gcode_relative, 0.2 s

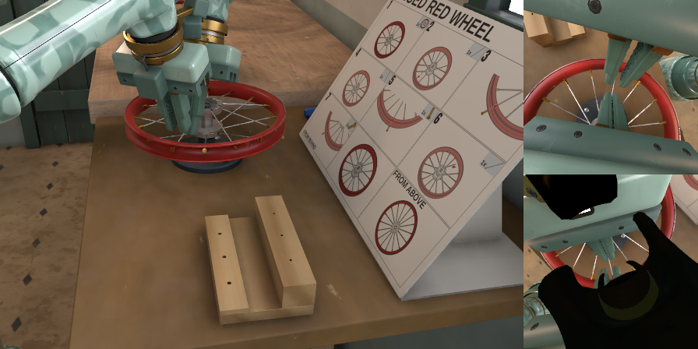R 540 131 103, 3 34 -94, 100 -8 0, 9. L 543 168 79, -3 -41 -91, -100 7 0, 0. Base. Camera 806 -490 406, -19 84 -50, 97 24 3

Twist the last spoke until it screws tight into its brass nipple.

T1 G91 G1 X-0.4 Y-0.5 Z-8.2 A0.0 B0.0 C0.0 S9.3
